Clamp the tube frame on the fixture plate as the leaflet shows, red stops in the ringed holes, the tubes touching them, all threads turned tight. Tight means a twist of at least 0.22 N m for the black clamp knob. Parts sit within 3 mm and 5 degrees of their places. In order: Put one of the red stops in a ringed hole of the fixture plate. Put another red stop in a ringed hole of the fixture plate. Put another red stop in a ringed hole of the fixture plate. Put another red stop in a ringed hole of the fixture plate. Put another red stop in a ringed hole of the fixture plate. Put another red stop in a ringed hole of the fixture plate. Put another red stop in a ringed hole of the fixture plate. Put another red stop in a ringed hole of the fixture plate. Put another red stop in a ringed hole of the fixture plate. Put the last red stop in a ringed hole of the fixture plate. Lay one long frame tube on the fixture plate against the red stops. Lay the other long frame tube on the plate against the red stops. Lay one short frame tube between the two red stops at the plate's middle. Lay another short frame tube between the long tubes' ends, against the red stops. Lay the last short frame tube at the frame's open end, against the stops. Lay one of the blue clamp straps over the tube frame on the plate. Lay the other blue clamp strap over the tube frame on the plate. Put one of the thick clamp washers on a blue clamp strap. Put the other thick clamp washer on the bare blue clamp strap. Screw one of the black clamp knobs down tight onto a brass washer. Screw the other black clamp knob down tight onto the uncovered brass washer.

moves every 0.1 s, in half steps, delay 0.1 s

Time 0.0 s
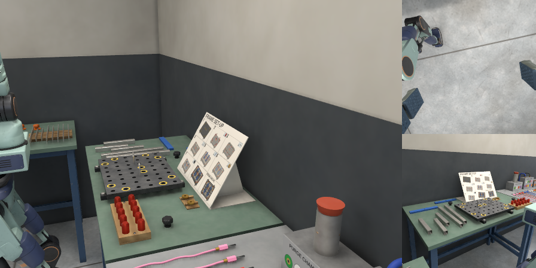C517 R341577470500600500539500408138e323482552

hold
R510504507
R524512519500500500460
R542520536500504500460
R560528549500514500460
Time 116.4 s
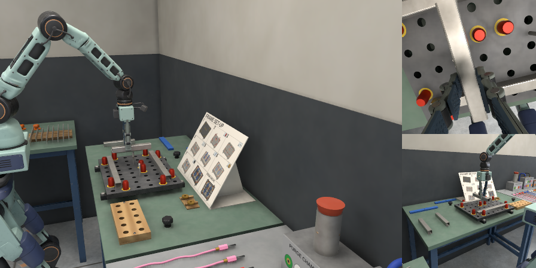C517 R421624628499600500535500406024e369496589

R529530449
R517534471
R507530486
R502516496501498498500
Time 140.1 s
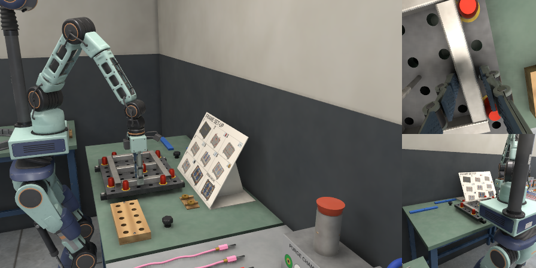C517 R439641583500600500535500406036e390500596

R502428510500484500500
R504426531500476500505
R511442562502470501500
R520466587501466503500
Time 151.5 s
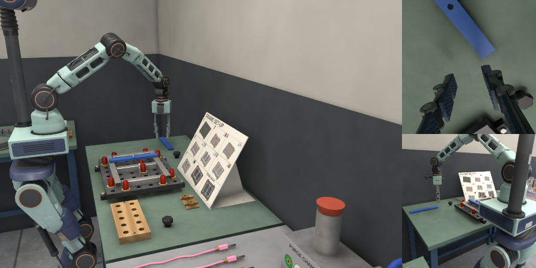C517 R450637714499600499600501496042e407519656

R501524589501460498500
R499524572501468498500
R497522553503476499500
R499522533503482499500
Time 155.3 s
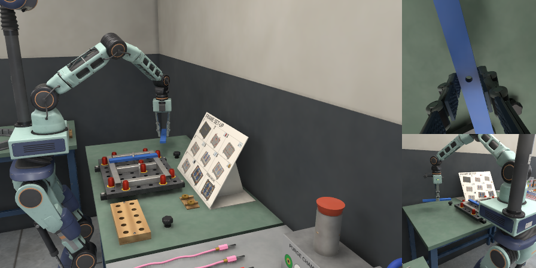C517 R451633710500600501600500503030e407516651

R494484391497534501500
R494484391500534500500
R492484390500536500500
R489484391499536502500
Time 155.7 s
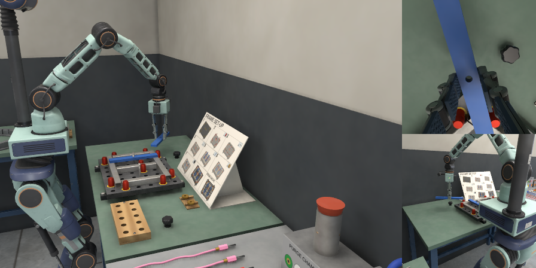C517 R449630686500600501597500477030e401504638

R490484393497534501500
R490484393497534501500
R488484392499536502500
R485486391500536500500e469478452
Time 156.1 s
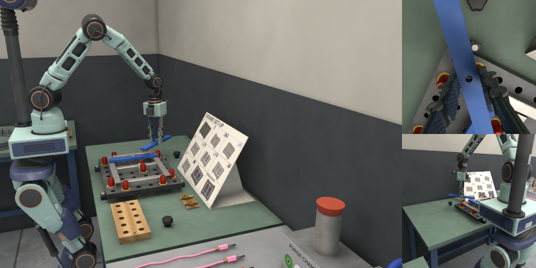C517 R447628662500600500587500451030e393497628

R485486391498536499500
R484484392499534502500
R484484392499534502500
R483488390500536500500
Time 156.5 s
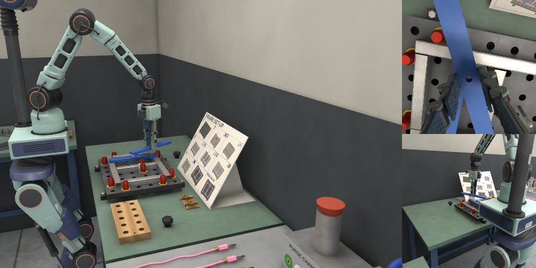C517 R443625638500600500570500429030e386492618

R482490391498536499500
R480492395497534501500
R483498412499528502500
R485502429500522500500
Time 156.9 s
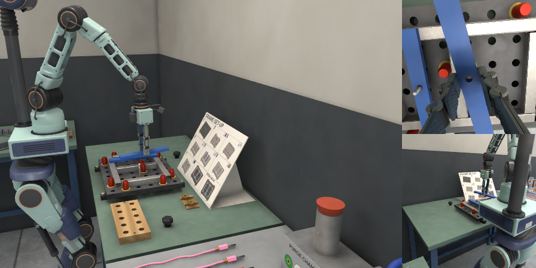C517 R439624614500600500548500412030e380489611

R489508452498518499500
R492510471498512499500
R498506487499506502500
R500500496
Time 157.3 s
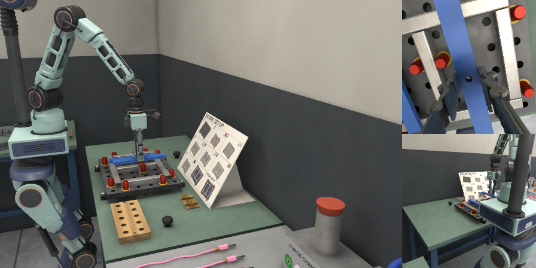C517 R437625603500600500536500407030e379489608

hold
hold
R496500503
R495506504
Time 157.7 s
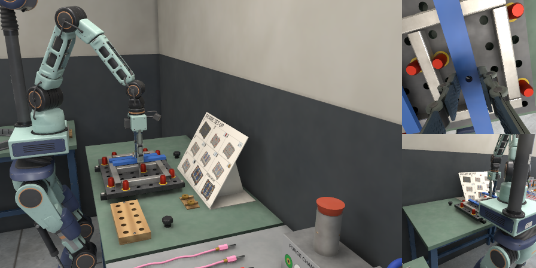C517 R437626602500600500535500406030e380490607

R496512503
R498512499
R498516499
R499520502
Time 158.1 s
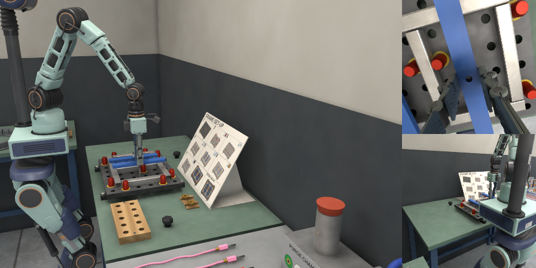C517 R436630602500600500535500406030e382491607

R500524500
R500522500
R500518500
R500514500
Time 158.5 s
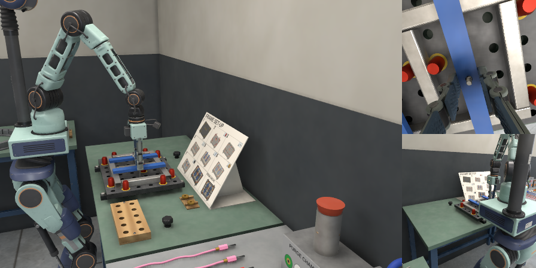C517 R436635602500600500535500406030e386493606

R500506500
hold
hold
R500500500500500500512
hold
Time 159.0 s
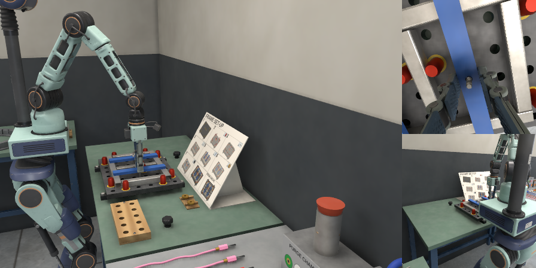C517 R436637602500600500535500406030e387495606

hold
hold
R500492500
R500474500
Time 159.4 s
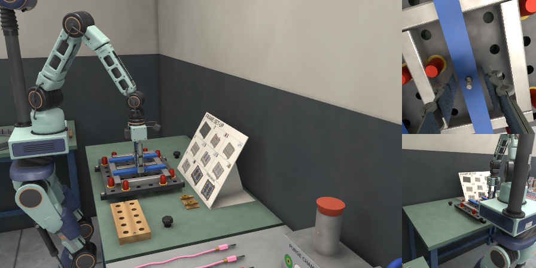C517 R436637602500600500535500406042e387495606

R504452497
R510434489
R529440475500500500496
R554464456
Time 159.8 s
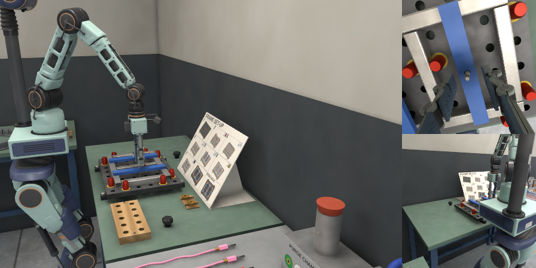C517 R438627601500600500535500406042e381491607

R571492442
R574514437
R574524437
R573530439
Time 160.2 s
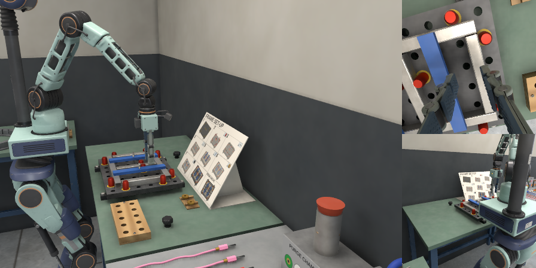C517 R451624590499600500535501406038e387496601

R573530439
R574530437
R573530439
R574532440
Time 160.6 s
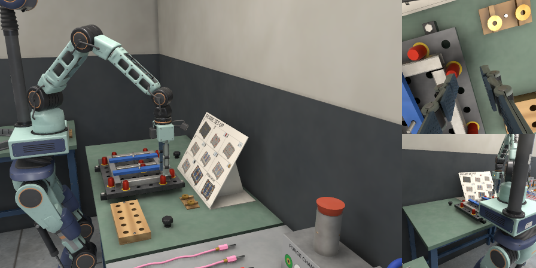C517 R467630576499600501535501406038e399509594

R573534441
R570536444
R560534450
R550530461
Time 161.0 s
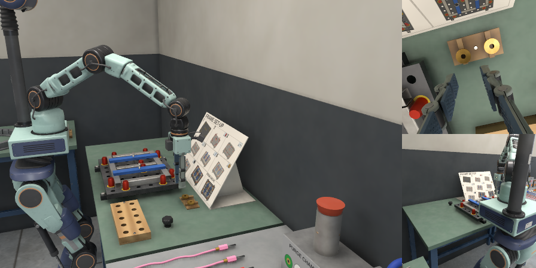C517 R483638563499600501535501406038e410528587

R534526473
R522524484
R512516490
R505508496
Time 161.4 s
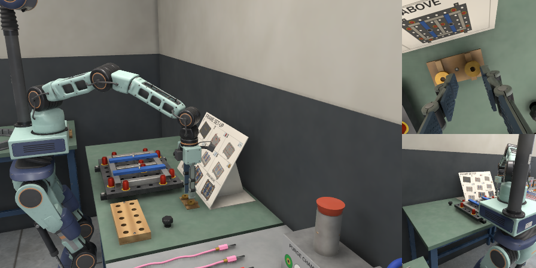C517 R491644556499600501535501406038e415543585

hold
hold
hold
R501512498
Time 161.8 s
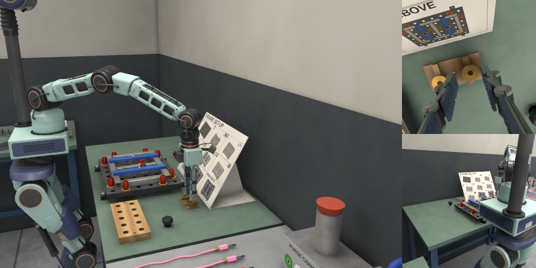C517 R492645556500600500535500406038e415544585

R501522498
R501524498
R501516498
R499512497
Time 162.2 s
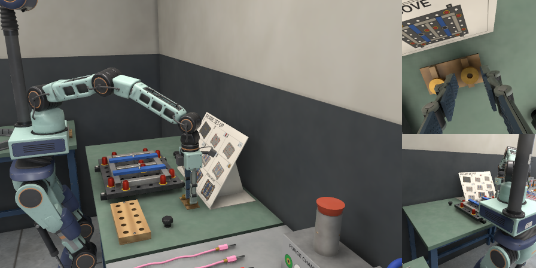C517 R492648555500600500535500406038e416546585

R501508498
R500504500
hold
hold
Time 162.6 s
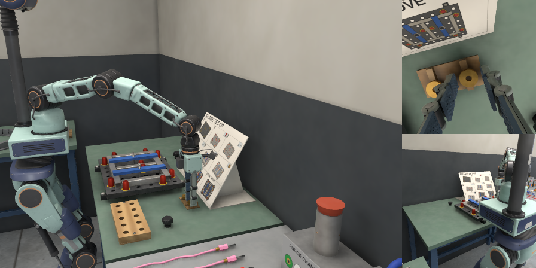C517 R492651555500600500535500406038e416548584

R500500500500498500462
R500500500
hold
hold
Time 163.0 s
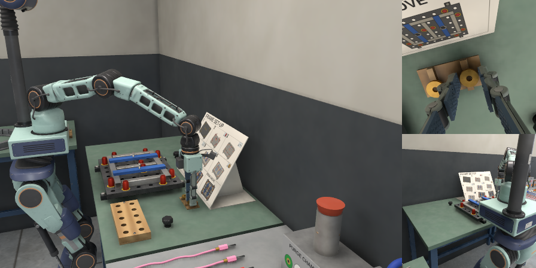C517 R492651555500600500535500407027e416548584

hold
hold
R497480501
R493460505
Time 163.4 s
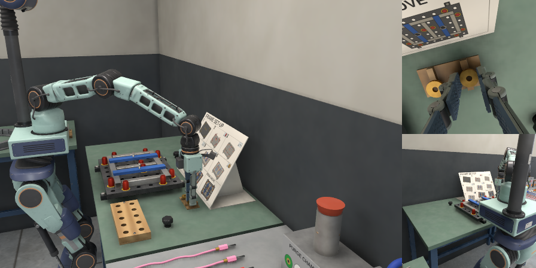C517 R492650555500600500536500407027e416548584

R476448519e476432503
R458446537e465408507
R442448551
R431456559
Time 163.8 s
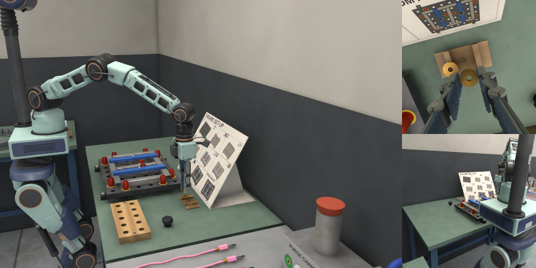C517 R485639561501600500536499407027e411533585

R425466562
R421470565
R423474566
R422478568
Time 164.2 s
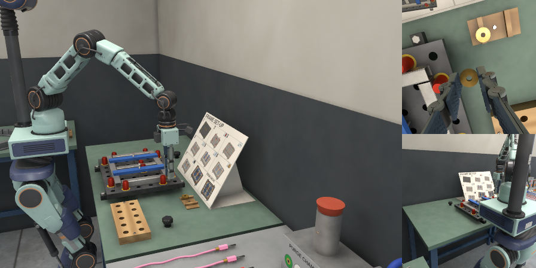C517 R469631575501600499536499407027e401512592

R422480568
R422480568
R423482566
R425486562
